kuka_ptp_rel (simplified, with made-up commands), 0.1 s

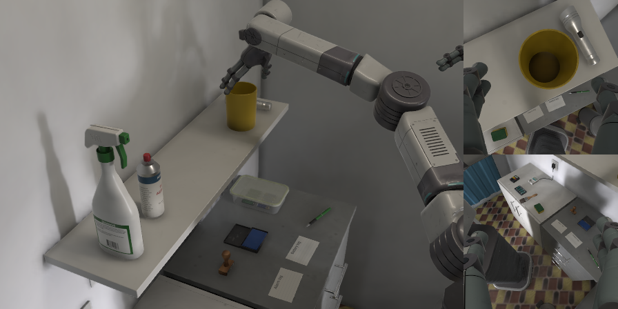R joints 80 41 -32 111 123 -89 74, 430 -71 255, -10 80 -60, 99 12 -1, 126, tips 0 -75 146, 12 74 147, -12 74 147. L joints 114 -15 98 53 81 76 -113, 770 386 165, 45 13 -89, 28 -96 0, 125, tips 0 71 145, 12 -71 147, -12 -71 147. Torso joints 434. Camera -444 863 753, 79 -28 -54, -34 -94 -1

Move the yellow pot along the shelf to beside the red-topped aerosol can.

L: PTP_REL {A1 -0.74, A2 0.39, A3 0.09, A4 -1.09, A5 0.17, A6 -0.52, A7 0.71}
L: GRIP(114.2)
